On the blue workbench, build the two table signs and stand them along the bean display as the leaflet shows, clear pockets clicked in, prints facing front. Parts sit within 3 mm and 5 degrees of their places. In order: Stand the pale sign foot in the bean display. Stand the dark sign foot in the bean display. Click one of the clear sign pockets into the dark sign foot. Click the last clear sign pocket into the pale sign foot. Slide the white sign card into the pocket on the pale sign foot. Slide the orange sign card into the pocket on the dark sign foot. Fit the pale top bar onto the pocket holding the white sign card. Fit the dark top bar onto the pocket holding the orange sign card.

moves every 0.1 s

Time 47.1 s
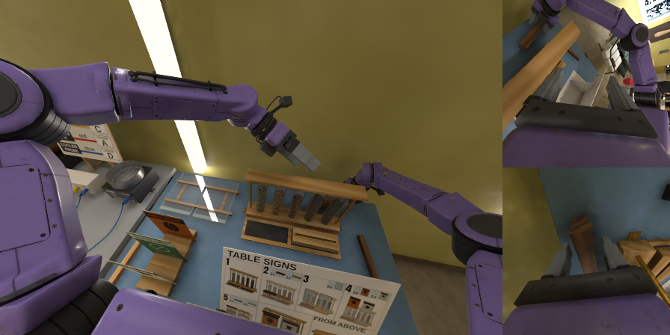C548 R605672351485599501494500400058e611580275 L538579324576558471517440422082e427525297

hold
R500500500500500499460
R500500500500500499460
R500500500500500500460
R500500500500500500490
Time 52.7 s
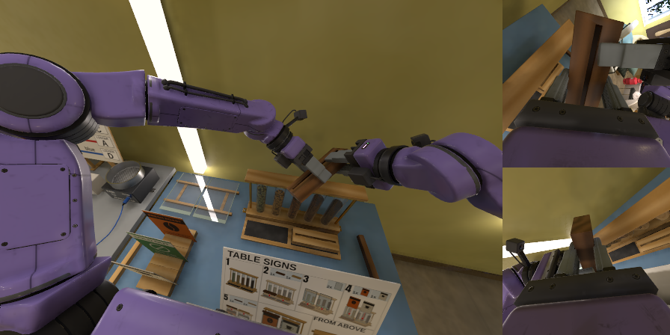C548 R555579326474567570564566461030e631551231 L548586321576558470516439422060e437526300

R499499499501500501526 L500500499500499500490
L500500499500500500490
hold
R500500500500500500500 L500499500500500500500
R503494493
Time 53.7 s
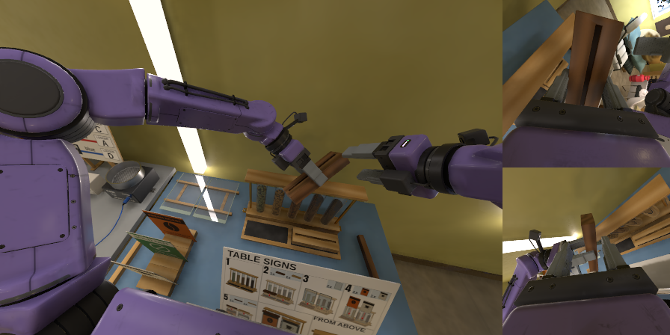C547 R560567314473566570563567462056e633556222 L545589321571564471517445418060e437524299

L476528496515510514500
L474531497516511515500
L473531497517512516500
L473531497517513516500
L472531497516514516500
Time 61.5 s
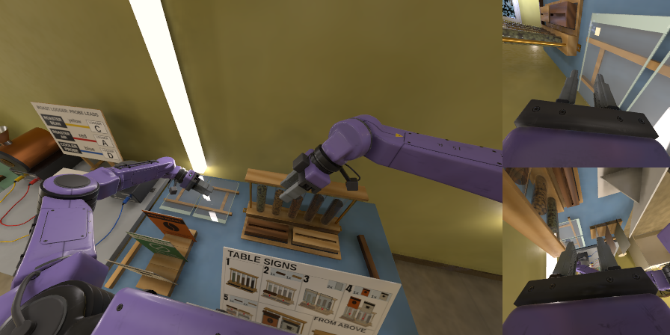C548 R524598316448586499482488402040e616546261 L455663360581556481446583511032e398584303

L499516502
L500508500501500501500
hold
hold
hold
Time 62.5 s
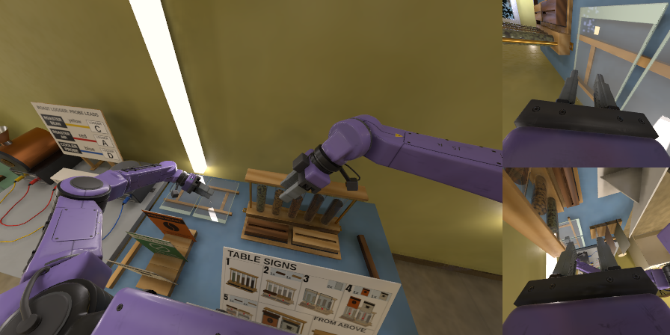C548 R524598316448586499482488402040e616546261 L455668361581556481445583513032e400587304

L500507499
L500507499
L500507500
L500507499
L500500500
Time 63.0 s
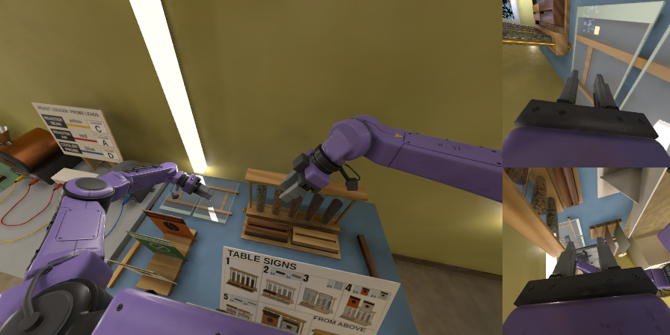C547 R524598316448586499482489402040e616546262 L455670361581556481446583513031e401589305

L500499500
hold
hold
hold
hold
L508500498
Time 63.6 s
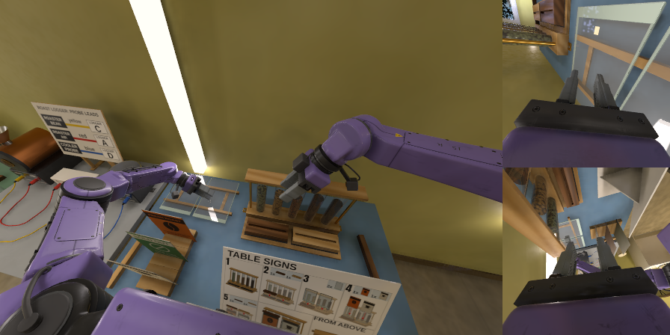C548 R524598316448586499482488402040e616546261 L455670361581556481445583513032e401588305

L515499496
L516495496
L508490498
L489489503
L471491507
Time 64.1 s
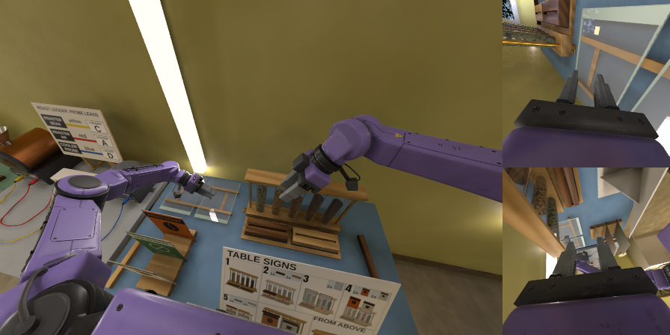C548 R524598316448586499482488402040e616546261 L457667360580556481445583513032e399586304

L458495510
L455498510
L467499507
hold
hold
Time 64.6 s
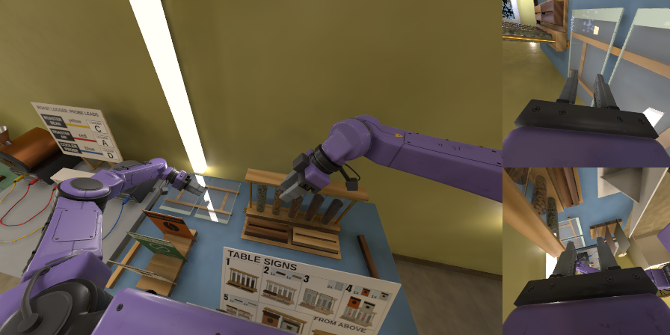C548 R524598316448586499482488402040e616546261 L444666363581556481445583513032e400588304

L499500500
hold
hold
L501505500
L502510499
L503514499
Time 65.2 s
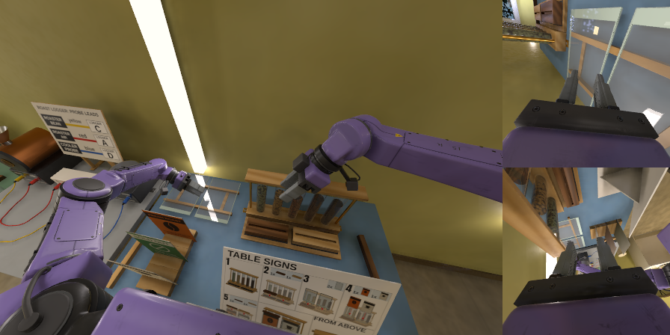C548 R524598316448586499482488402040e616546261 L444667363581556481445583513032e400589304

L503514499500499500500
L502510500
L502506499
L506502499
L511500497
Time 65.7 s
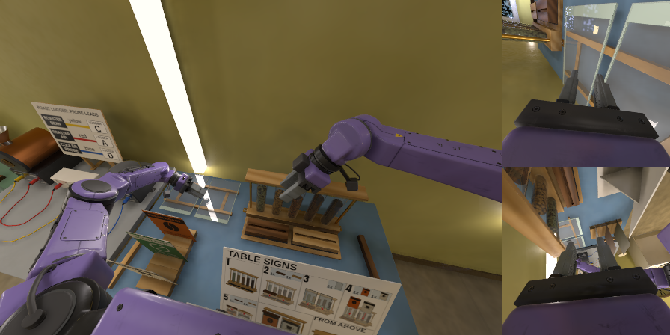C548 R524598316448586499482488402040e616546261 L445671363581556482445583512032e402591305

L515499497
L516499496
L517500496
L515500496
L507501498
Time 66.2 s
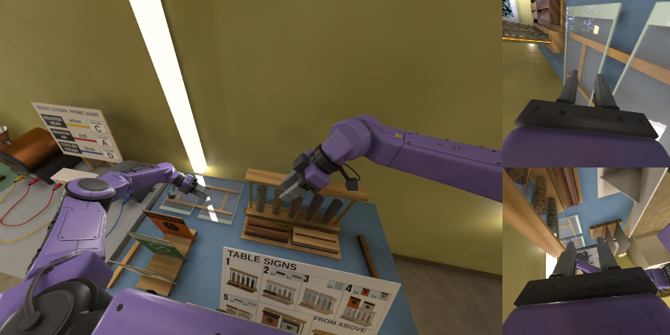C548 R524598316448586499482488402040e616546261 L451671361581556482445583512032e401589305

L498501501
L490502503
L487501503
L490501502
L494500501
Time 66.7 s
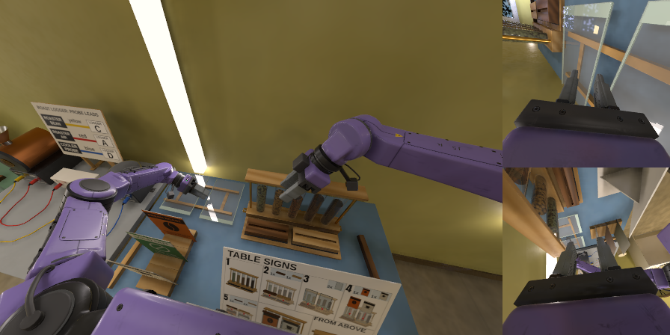C548 R524598316448586499482488402040e616546261 L448671362581556482445583512032e402590305

hold
hold
hold
L503505499
L507509497
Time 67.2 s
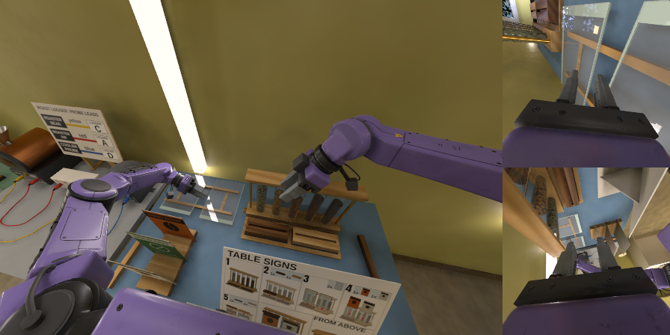C548 R524598316448586499482488402040e616546261 L448672362581556482445583512032e402590305

L512513496
L515512496
L515510496
L513506497
L510501498
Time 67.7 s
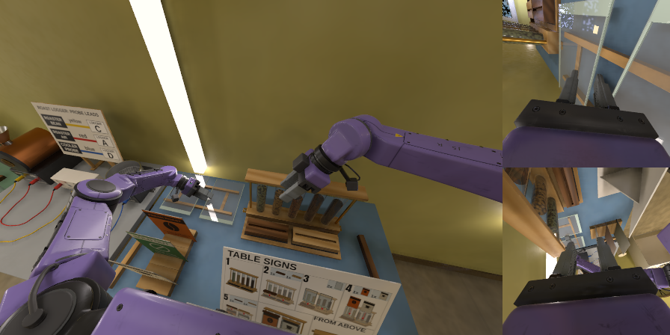C548 R524598316448586499482488402040e616546261 L453676361581557482445583512031e404592306

L508496498
L508487498
L507477499
L507469499e484483493
L507467497e484481492
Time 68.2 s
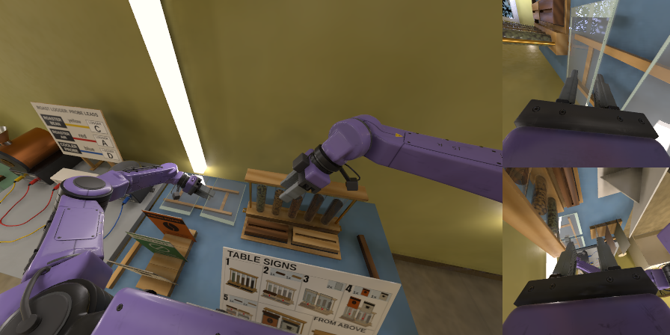C548 R524598316448586499482488402040e616546261 L456669360581556482445583512032e400587305

L510466497
L511469497
L509478498
L505487499
hold
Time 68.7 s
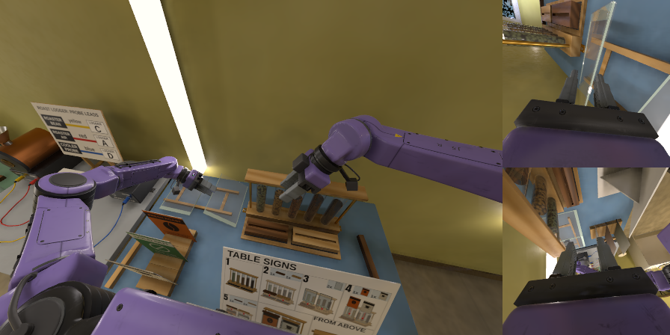C548 R524598316448586499482488402040e616546261 L459660359581556482445583512032e396581302

hold
hold
L501500500500500499468
hold
hold
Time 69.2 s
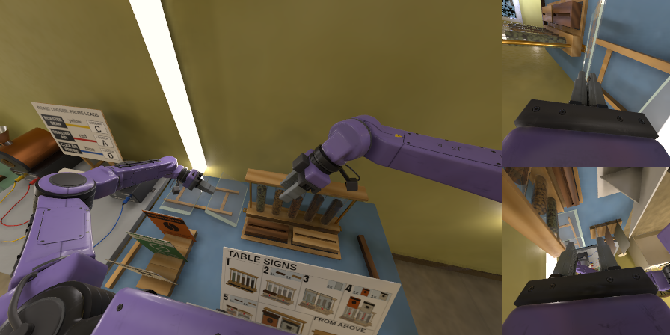C548 R524598316448586499482488402040e616546261 L459659359581556482446583512008e396581302

hold
L500497500
L500485500
L499469499
L497450496504502499500
L494438491508505497500
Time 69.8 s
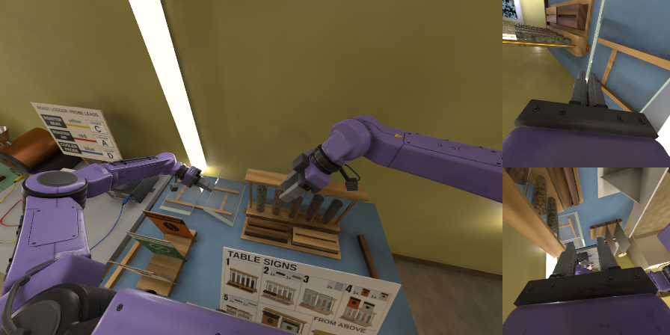C548 R524598316448586499482488402040e616546261 L459652359581556482446583513000e393577300

L491435486514508495500
L491447485514508495500
L494467489
hold
hold
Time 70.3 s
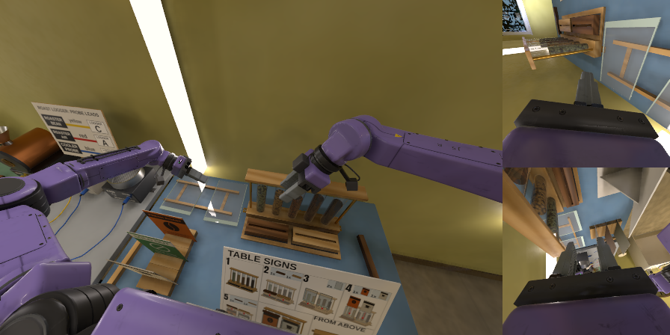C547 R524598316448586499482488402040e616546262 L456633355582555484451582530000e385572291

L500499500500501500500
L500500500
hold
hold
hold
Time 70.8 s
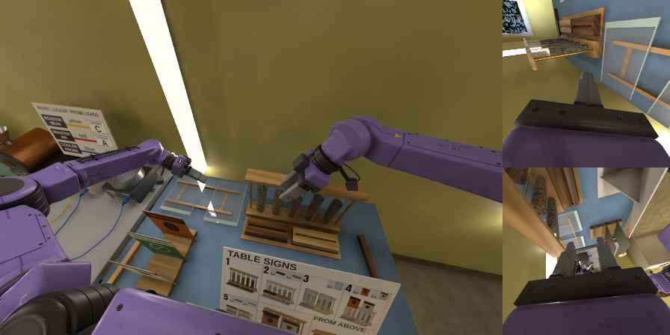C548 R524598316448586499482488402040e616546261 L456633355582555484451582530000e385572291

hold
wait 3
R489497507500499500500 L494510505496497501532
R478493514500498500500 L488522511492494501500
R464489524500497500500 L481537517488491502500
R455487530500496500500 L478548521487490502500
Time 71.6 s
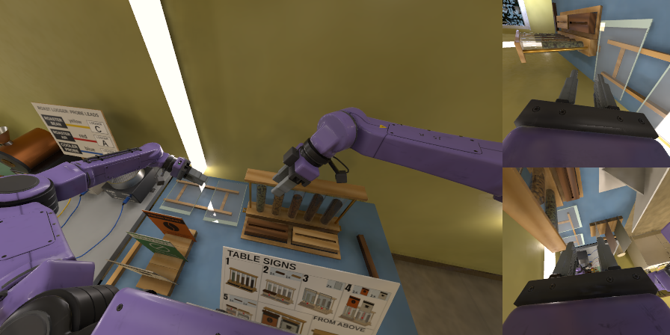C547 R517596321449586498484488402040e611544266 L452640359582554484449584520032e387573294

R449486533500495500500 L484557516489492502500
R447485534500495500500 L493562509
R447485533500495500500 L501562503
R448484534501495501500 L504558500
R448485534501495501500 L504548499
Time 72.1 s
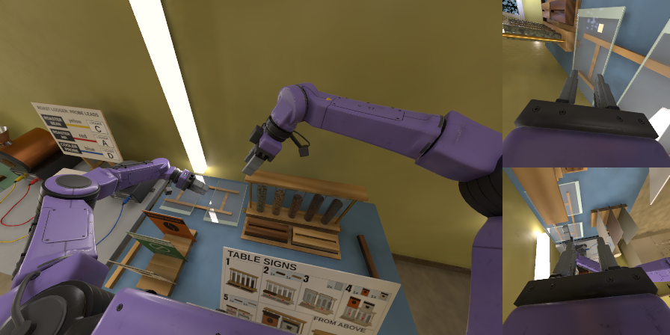C548 R497590334449586494492488401040e590543280 L450664361583554484447584510032e397583303

R448486534501496501500 L503536499
R454487529501497500500 L502523500
R463490523501497500500 L502512500500499500500
R477493514 L501505500
R489496508
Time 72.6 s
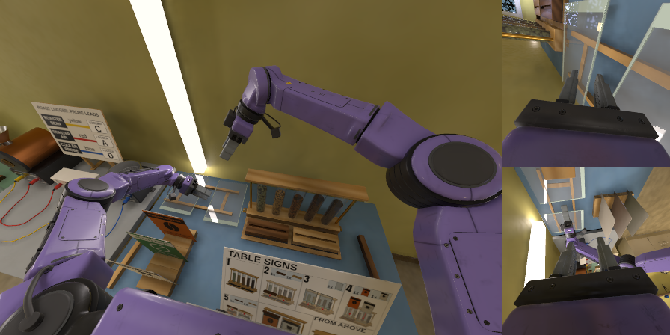C548 R482586344450586491496488401040e567545287 L451672361583554485447584510032e401589305

hold
R500499501
hold
hold
L508505498
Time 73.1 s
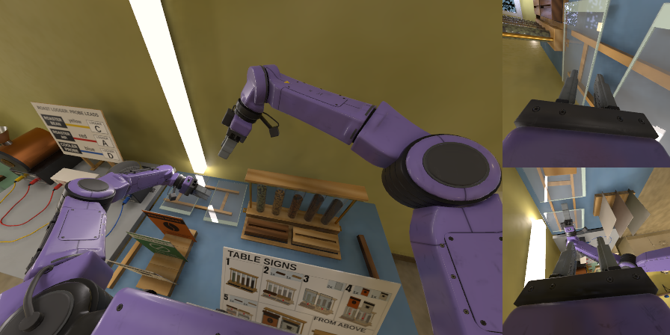C548 R481586345450586492496489401040e565545287 L451672361583554485447584510032e401589305

L515509497
L521512496
L520512496
L517508496
L514504497
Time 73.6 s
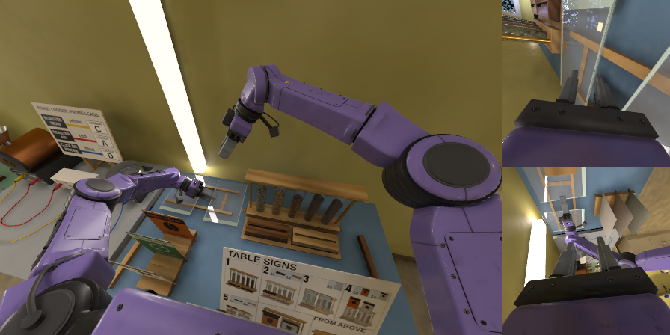C548 R481586345450586492496489401040e565545287 L458676360583554485447584510032e403591306

L510500498
L508497498
L507489499
L506480499
L506473499
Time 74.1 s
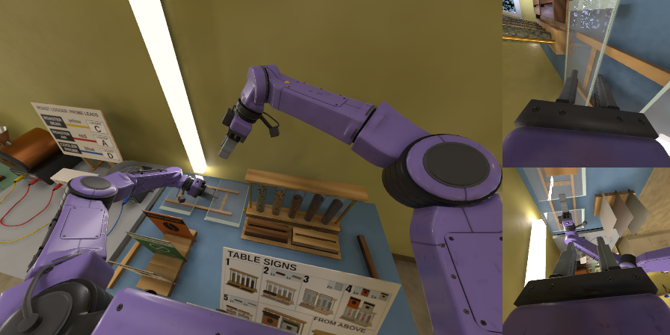C548 R481586345450586492496489401040e565545287 L461672359583554485447584510032e402588305

L507472498e487483493
L509471498
L510473498
L508480499
L505489499
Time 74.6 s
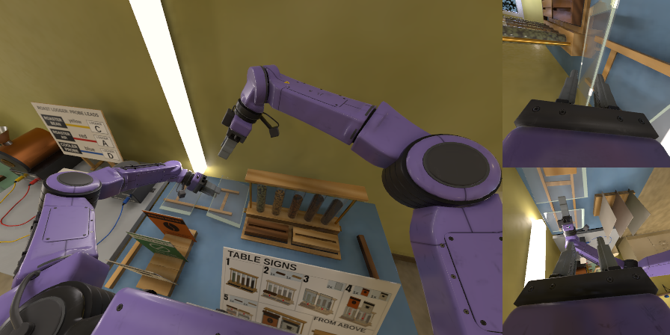C548 R481586345450586492496489401040e565545287 L464662359583554485447584510032e398582304

hold
hold
hold
R500500500 L500499500500500500468
hold
hold
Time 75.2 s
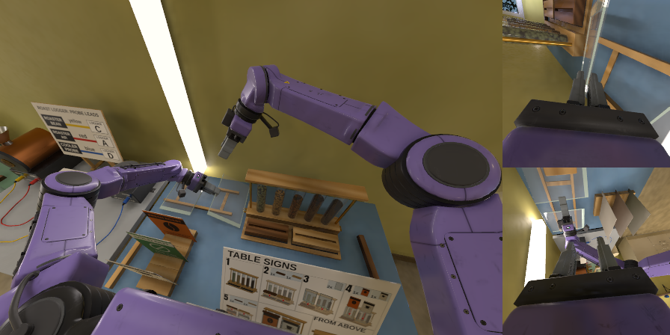C548 R481586345450586492496489401040e565545287 L464661359583554485447584510008e398581303

L500500499
hold
hold
L500487500
L499472499502501501500
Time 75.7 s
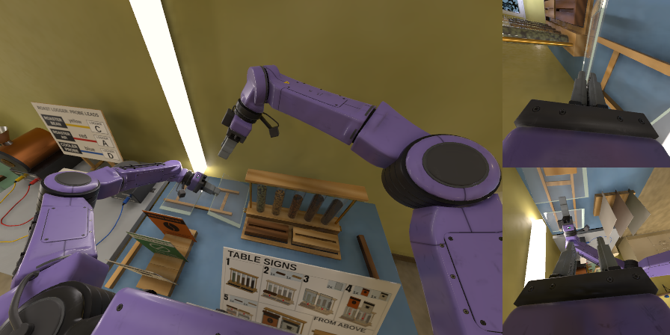C548 R481586345450586492496489401040e565545287 L464661359583554485447584509008e397581303

L496458498508502499500
L493452495514503497500
L489454492519504495500
L488457492522505494500
L487461492523505494500
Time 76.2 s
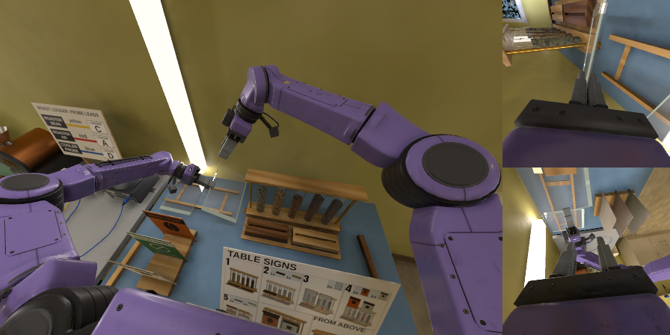C548 R481586345450586492496489401040e565545288 L461644357584554492450582527007e387574294

L488463492523506494500
L488465491522507495500
L489466491522508495500
L490467491522509496500
L490469491521510497500
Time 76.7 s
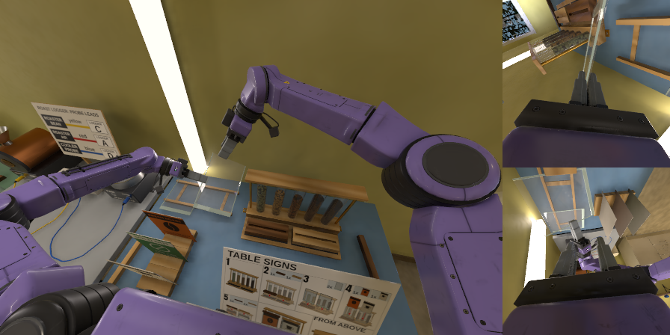C548 R481586345450586492496489401040e565545287 L456630354587550500459572556007e379573281

L491471490521511498500
L492473491520512498500
L493475490520513498500
L493477491520514499500
L493478491519515500500
